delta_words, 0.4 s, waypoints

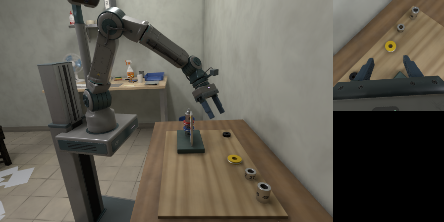R 193 273 731, 40 82 -41, -71 0 -70, 68. Camera 1328, -2 33 94, 100 5 0

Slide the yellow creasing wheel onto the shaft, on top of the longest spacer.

R right 60 down 120 near 71 ccw 2 open 3
